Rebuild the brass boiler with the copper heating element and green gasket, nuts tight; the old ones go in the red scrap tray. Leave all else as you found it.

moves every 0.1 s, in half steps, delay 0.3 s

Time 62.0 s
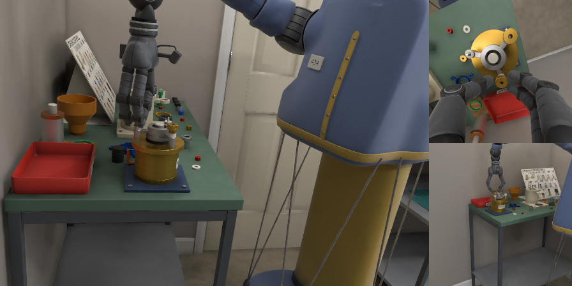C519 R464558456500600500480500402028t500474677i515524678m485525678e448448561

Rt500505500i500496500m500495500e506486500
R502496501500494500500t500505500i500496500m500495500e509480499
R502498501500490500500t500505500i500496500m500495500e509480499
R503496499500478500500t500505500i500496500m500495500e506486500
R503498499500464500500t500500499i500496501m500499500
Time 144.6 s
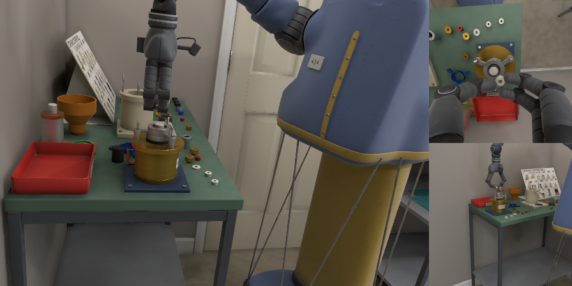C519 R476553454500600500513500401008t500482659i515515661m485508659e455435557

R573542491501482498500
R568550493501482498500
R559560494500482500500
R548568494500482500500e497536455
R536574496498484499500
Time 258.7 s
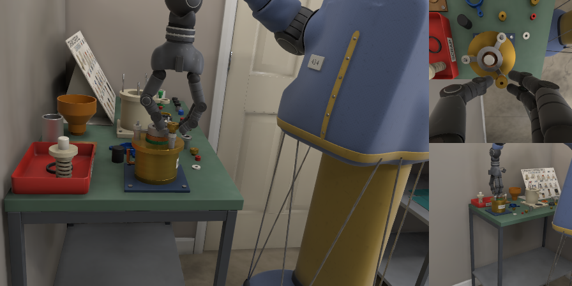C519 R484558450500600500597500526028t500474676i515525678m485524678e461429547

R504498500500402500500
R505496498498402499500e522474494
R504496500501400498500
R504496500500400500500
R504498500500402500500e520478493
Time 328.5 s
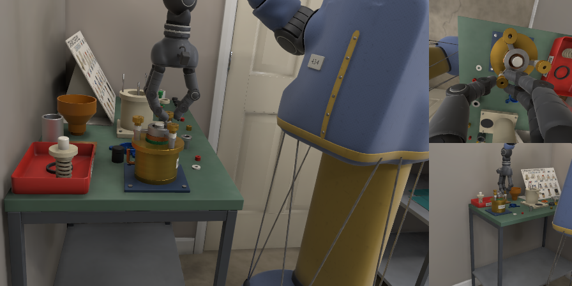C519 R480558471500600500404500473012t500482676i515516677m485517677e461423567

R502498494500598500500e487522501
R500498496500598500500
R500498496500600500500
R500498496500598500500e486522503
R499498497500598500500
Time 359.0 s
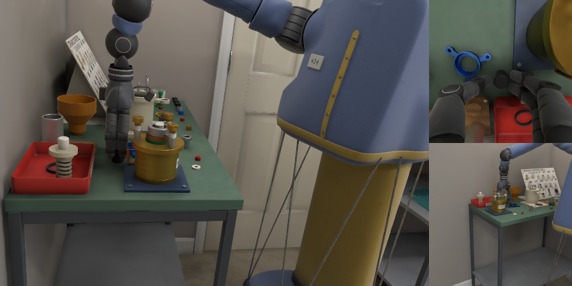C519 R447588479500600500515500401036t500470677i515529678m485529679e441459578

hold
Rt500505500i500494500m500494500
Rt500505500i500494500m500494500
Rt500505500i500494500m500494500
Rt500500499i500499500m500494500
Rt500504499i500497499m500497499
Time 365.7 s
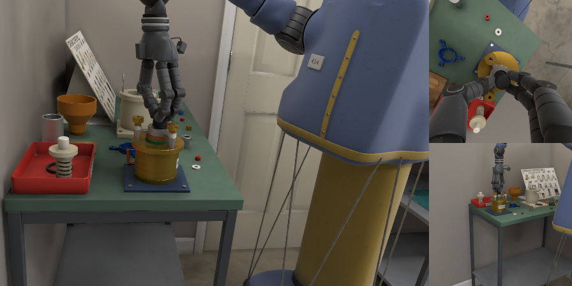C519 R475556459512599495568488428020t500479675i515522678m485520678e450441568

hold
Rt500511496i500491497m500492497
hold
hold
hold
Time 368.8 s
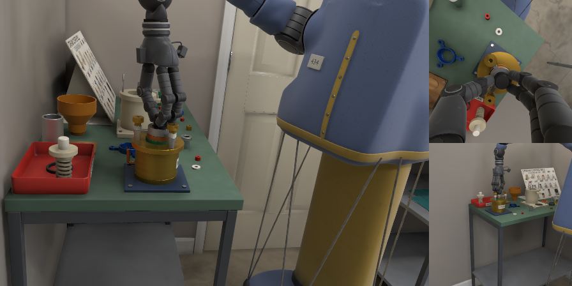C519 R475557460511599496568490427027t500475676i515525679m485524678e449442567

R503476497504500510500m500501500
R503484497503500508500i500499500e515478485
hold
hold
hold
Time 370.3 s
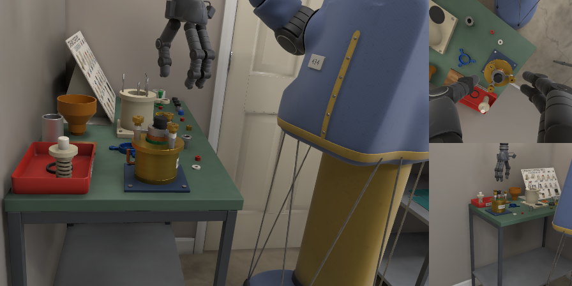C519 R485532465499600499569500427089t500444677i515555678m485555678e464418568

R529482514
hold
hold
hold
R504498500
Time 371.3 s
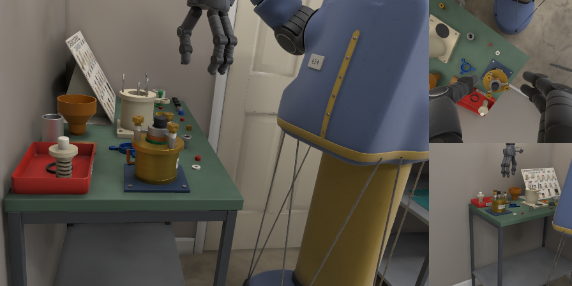C519 R495525471500600500569500427089t500443677i515555678m485555678e467414574

hold
hold
hold
hold
hold
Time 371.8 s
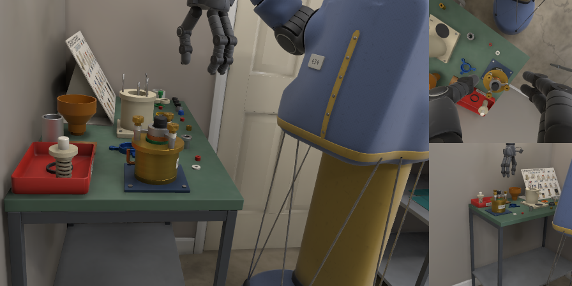C519 R495525471500600500569500427089t500443677i515555678m485555678e467414574

hold
hold
hold
hold
hold
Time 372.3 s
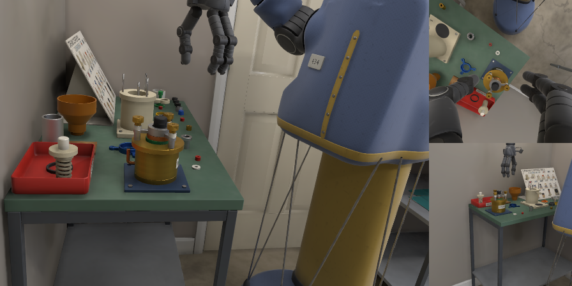C519 R495525471500600500569500427089t500443677i515555678m485555678e467414574

done
